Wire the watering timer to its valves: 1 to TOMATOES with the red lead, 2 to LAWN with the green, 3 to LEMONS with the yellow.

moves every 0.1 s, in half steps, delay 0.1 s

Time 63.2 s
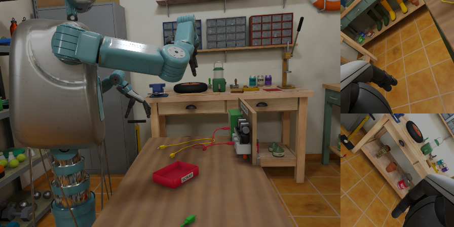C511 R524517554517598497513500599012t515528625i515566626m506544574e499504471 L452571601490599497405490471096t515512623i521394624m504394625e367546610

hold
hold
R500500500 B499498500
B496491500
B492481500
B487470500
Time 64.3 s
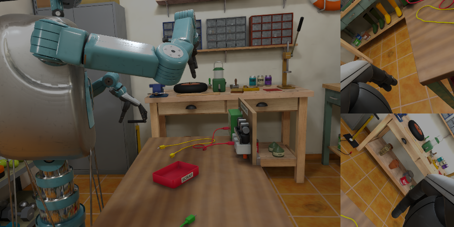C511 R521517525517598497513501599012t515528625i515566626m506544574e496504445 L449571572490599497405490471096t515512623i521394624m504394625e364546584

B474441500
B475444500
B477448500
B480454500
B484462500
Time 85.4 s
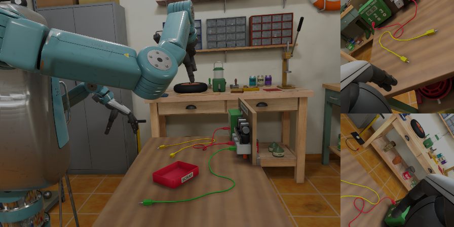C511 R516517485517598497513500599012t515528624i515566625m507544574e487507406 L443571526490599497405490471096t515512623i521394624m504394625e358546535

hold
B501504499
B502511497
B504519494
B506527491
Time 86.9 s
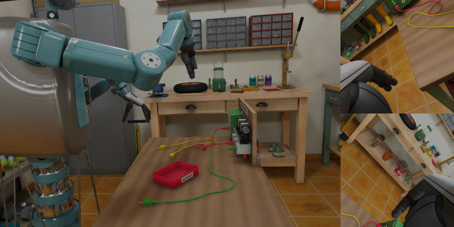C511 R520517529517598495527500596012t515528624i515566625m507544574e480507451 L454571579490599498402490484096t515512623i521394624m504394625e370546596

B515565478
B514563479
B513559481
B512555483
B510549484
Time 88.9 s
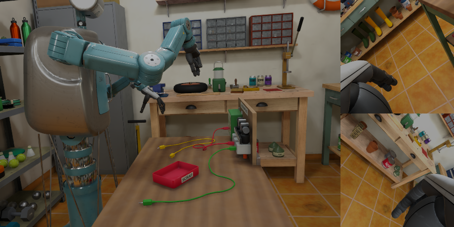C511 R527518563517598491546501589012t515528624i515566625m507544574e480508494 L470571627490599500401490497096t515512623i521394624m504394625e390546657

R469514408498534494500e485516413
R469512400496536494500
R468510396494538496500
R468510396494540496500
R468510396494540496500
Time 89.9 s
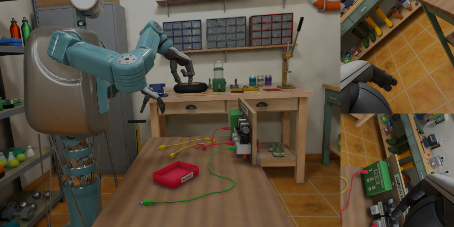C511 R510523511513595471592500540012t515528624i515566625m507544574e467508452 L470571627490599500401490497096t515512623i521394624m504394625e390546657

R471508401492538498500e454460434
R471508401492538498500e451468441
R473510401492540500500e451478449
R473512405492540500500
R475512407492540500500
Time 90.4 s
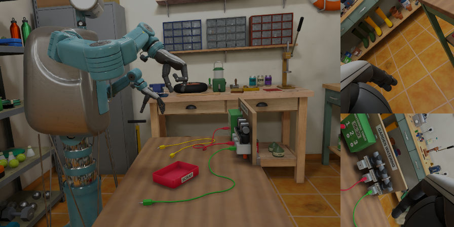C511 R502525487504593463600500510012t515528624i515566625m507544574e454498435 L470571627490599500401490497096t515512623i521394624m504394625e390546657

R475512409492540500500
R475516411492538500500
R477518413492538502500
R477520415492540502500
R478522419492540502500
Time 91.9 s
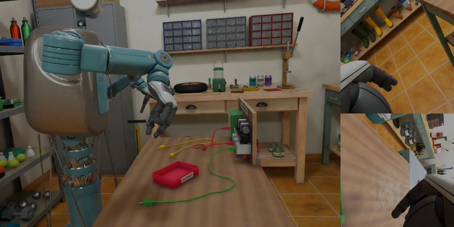C511 R483548426453583470553500415012t515528624i515566625m507544574e432494422 L470571627490599500401490497096t515512623i521394624m504394625e390546657

R492562460496538506500
R492568466496538506500
R495574472496538506500
R495576478498538506500
R497572484498534506500
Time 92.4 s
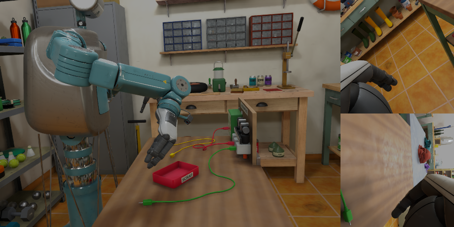C511 R481565418440579487520500402012t515528624i515566625m507544574e439501426 L470571627490599500401490497096t515512623i521394624m504394625e390546657

R499564490498528504500
R500548496500520502500
R500530498500512502500
R500514498
hold
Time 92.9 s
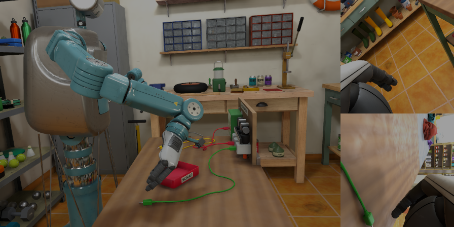C511 R480578416435576500500500400012t515528624i515566625m507544574e445509432 L470571627490599500401490497096t515512623i521394624m504394625e390546657

R500500500
hold
hold
R500514496
R500530494500498500500
R498542494
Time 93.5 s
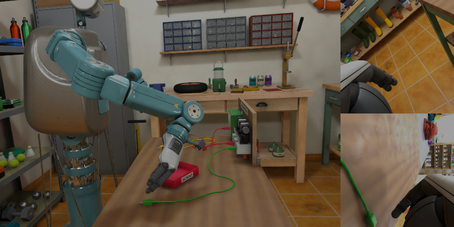C511 R480580416436576500501500400012t515528624i515566625m507544574e446510433 L470571627490599500401490497096t515512623i521394624m504394625e390546657

R498542496500496500500
R500534498
R500522500
R500510500
R500504500
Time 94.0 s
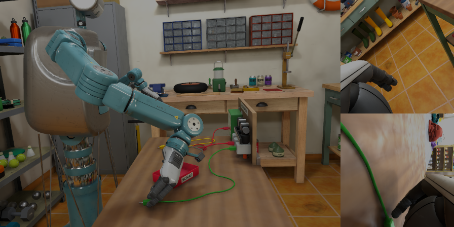C511 R480589415435576498503500400012t515528624i515566625m507544574e447514435 L470571627490599500401490497096t515512623i521394624m504394625e390546657

hold
Rt500503500i500497500
Rt500505500i500495500
Rt500505500
Rt500505500i501495500
Rt500504500i501495500
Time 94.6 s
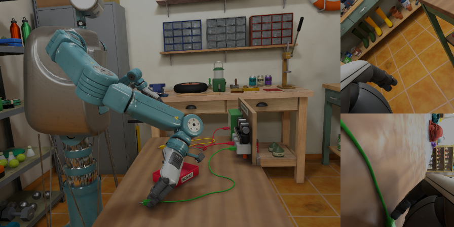C511 R480589415436576498503500400006t515531624i515562625m507544574e447514436 L470571627490599500401490497096t515512623i521394624m504394625e390546657

Rt500504500i500495500
R500502500t500505500i500494500
Rt501506498i501494498m500500499
Rt501511496i502489496m500500497
Rt502517493i503483492
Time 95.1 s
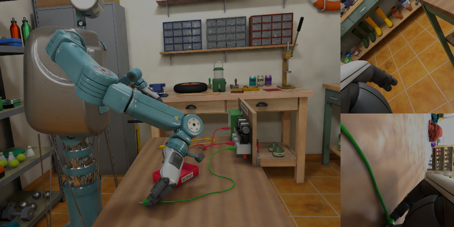C511 R480589415436576498503500400001t515535625i516558626m507544574e447514436 L470571627490599500401490497096t515512623i521394624m504394625e390546657

R500500500t502514495i503485494m500500497
R500492500t502515494i503484493m500500497
R500480500t501513496i502487495m500500497
R500462500t501508498i501492497m500500497
R500444500t501506498i501494498m500500497
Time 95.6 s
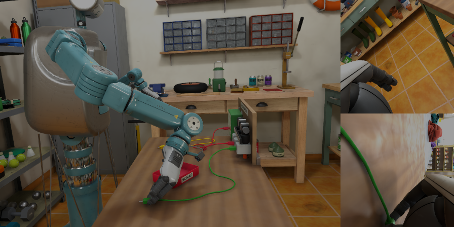C511 R480587415436576498503500400000t515536624i516557625m507544569e447514435 L470571627490599500401490497096t515512623i521394624m504394625e390546657

R500428500m500500497e487460475
R500418500m500500497e487456475
R500422500500500500500t501508498i501492498m500500497e485460479
R502434500t501509497i501491497m500500497e493460486
R502452500t501508498i501492497m500501498e502460492
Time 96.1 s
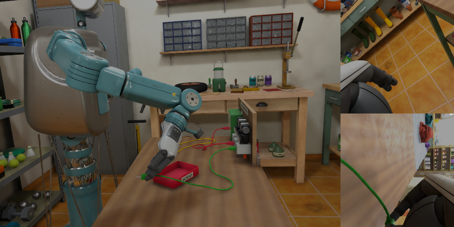C511 R480569415436577498503500400001t515535624i516558625m507544565e443504429 L470571627490599500401490497096t515512623i521394624m504394625e390546658

R500468500t500507498i501493497e504468494
R500484500i501493498
Rt501507498
hold
hold
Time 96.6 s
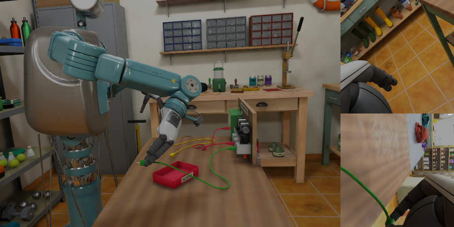C511 R480562415436577498503500400001t515535624i516558625m507545563e443498428 L470571627490599500401490497096t515512623i521394624m504394625e390546658

R500500500
R500496504500496500500
R505488514500490500500e504486500
R511476525500480500500e506474500
R516468539500472500500e506468500
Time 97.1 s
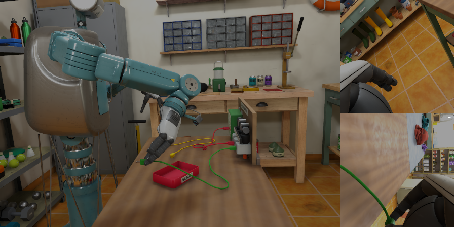C511 R480561416436577497505500400001t515535624i516558625m507545563e443497427 L470571627490599500401490497096t515512623i521394624m504394625e390546658

R517466547500468500500e510466501
R519464555500464500500e514466505
R521464561500462500500e519468509
R523466565500460502500e523470513
R524470569502460502500e527474517
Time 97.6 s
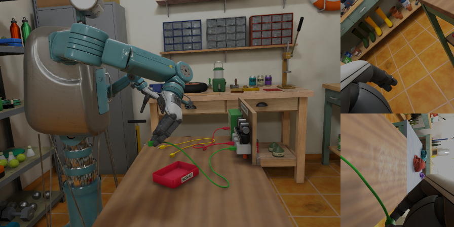C511 R485552428440577477535499407001t515535624i516558625m507545563e446488428 L470571627490599500401490497096t515512623i521394624m504394625e390546657

R526474571502462500500e529478520
R526476573500462500500e529480520
R526478575500462500500e533474526
R526482577500462500500e536472530
R526486579500462500500e540476538
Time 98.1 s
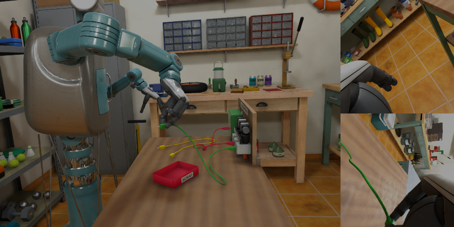C511 R493545446452577457566500425001t515535624i516558625m507545563e454482434 L470571627490599500401490497096t515512623i521394624m504394625e390546658

R524490579500462500500
R526490579502460500500
R526492579502460500500
R526496581500462500500
R526500581500462500500
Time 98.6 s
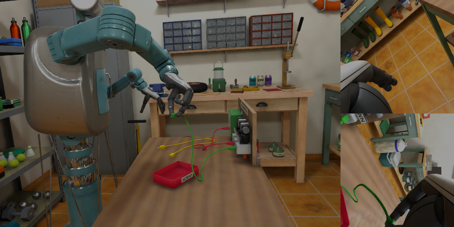C511 R500542466470577443588500453001t515535624i516558625m507545563e464478443 L470571627490599500401490497096t515512623i521394624m504394625e390546657

R528502581500460502500
R526504579502460500500
R526506579502462500500
R526508579500462500500
R528510579500460500500
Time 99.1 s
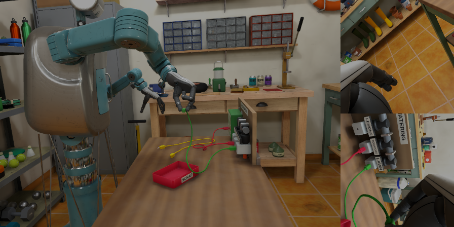C511 R509542486491577436599500486001t515535624i516558625m507545563e472478454 L470571627490599500401490497096t515512623i521394624m504394625e390546657

R526514577502460500500e518498537
R526516573502460500500i501492497
R526516571500460500500
R526520569500460500500
R526522567502460500500t501509497i502491497
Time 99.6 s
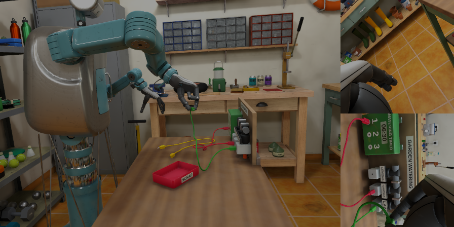C511 R516545504512576437598500518001t515535624i516558625m507545563e477479464 L470571627490599500401490497096t515512623i521394624m504394625e390545657

R525524565502460500500t501511496i502489496e509506526
R525526563502462500500t501513496i502488496
R525528559502462500500t501514496i502486495
R523530555502460500500t502515495i503484494
R523530551500460500500
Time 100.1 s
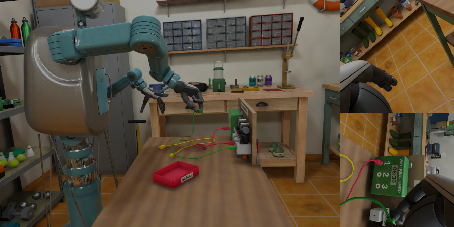C511 R525552523535577446584501554001t515536624i516558625m507545563e480482471 L470571627490599500401490497096t515512623i521394624m504394625e390546657

R523532549500460500500e503512510
R522534545502460500500e502512508
R522538539502460500500e500516502
R522540533502460500500e500520500
R522538531502460500500
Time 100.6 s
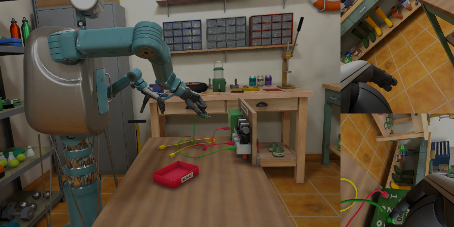C511 R531560535550577460562500578000t515536624i518557625m507545563e481486473 L470571627490599500401490497096t515512623i521394624m504394625e390546657

R517542525500460500500
R517542521500460500500
R517544515502460500500
R517542509502464500500t503513495i501486494
R514538503500470500500t503512496i500487495
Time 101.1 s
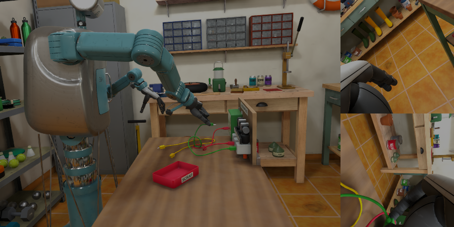C511 R537572543562577482527500596000t515536624i518557625m507545563e480492473 L470571627490599500401490497096t515512623i521394624m504394625e390546657

R510526501500476500500t502506498i499493497m500500499
R506518500500484500500i499494498
R502510498500492500500
R500504500
hold
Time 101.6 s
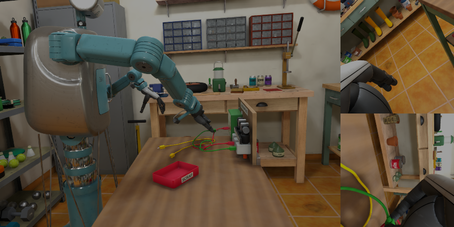C511 R539579544564577494508501600001t516535624i516558625m507545562e480497473 L470571627490599500401490497096t515512623i521394624m504394625e390546657

hold
hold
hold
R514498495502500500500
R530496490502498500500
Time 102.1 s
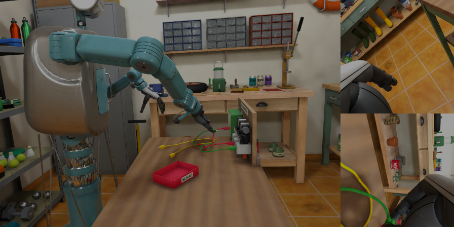C511 R539579544564577494508500600001t516535624i516558625m507545562e480497473 L470571627490599500401490497096t515512623i521394624m504394625e390546657

R539496488
R542496490500496502500
R534498494
R522500497
hold
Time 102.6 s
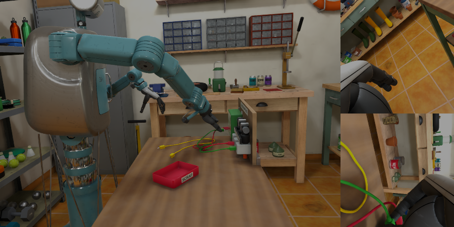C511 R548578542564577496506500600001t516535624i516558625m507545562e481496476 L470571627490599500401490497096t515512623i521394624m504394625e390546657

R502500500
hold
hold
R504500498
R506502498500502500500t500506499m500500501
R506502498
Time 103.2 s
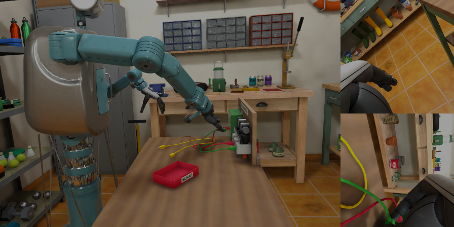C511 R550578541564577496506500600001t516535624i516558625m507545562e481496477 L470571627490599500401490497096t515512623i521394624m504394625e390546657

R506500500
R506500500
R506500500
R506500500
R506500500
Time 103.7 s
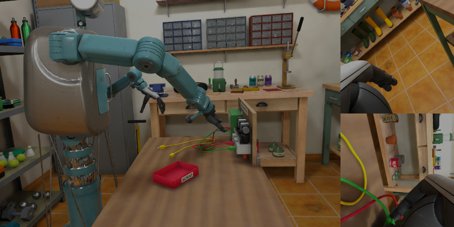C511 R551578541563577496507500600001t516535624i516558625m507545563e481496478 L470571627490599500401490497096t515512623i521394624m504394625e390546657

R506500500t500507497i501492497
Rt500509497i501490497
Rt500511496i502489496
Rt500513496i502488496
Rt501514496i503486495
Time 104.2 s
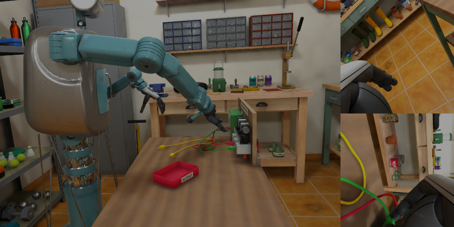C511 R552578541563577496507500600001t516535624i516557625m507545563e481496479 L470571627490599500401490497096t515512623i521394624m504394625e390546657

Rt502522491i504479490
R506500498t502526489i504475488
R508502498t502527488i504474487
R510502497
R510500497
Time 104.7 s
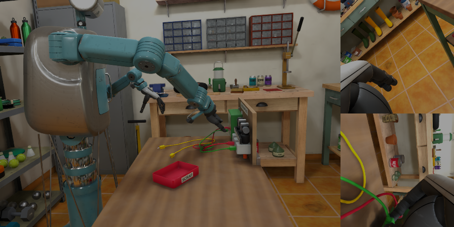C511 R552578541563577496507500600000t516536624i517557625m507545563e481497479 L470571627490599500401490497096t515512623i521394624m504394625e390546657

R508500498
R508500498t501514496i502486495
R506502498t500499500i500499500
R504502498i500501500
R502500498t500499500i500501500
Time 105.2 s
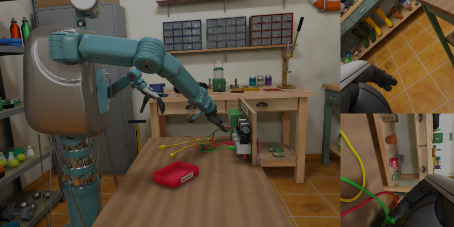C511 R553578541563577496507499600001t517535624i517558625m507545563e481497479 L470571627490599500401490497096t515512623i521394624m504394625e390546657

R496500500t500499500i500502500
R490502503500502498500t500498500
R484504503i500501499
R484504503500502498500
R490502503m500499502
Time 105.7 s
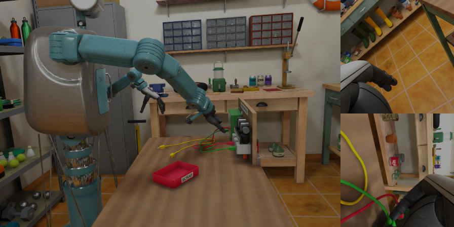C511 R551579541564577495508500600005t516532624i517560625m507545563e481497478 L470571627490599500401490497096t515512623i521394624m504394625e390546657

Rt499499500i499502501m500499505
R498500500m500500506
Rt499502500i499500500m499499509
Rt500505500i500495500
Rt500505500i500495500
